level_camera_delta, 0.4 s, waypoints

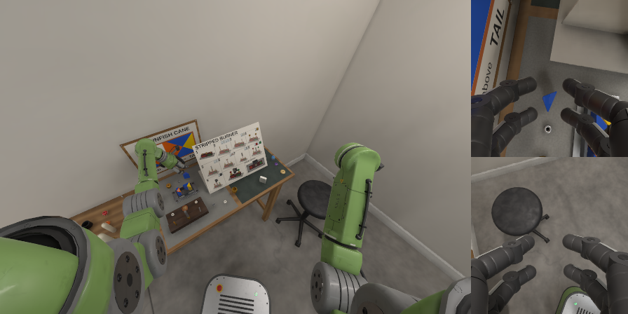R 435 527 301, 49 86 14, 28 -1 -96, 28, tips 18 -23 147, 18 22 146, -18 23 146, -18 -23 146. L -306 718 566, 37 88 29, 63 -1 -78, 25, tips 18 21 147, 18 -21 147, -18 -21 146, -18 21 147. Base. Camera 829, 0 75 67, 100 0 0

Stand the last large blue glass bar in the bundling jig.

R500500501500501500501t500499500i500500500m500500500r500500500 L502500503501499500501t500500500i500500500m500500500r500500500 B500500499
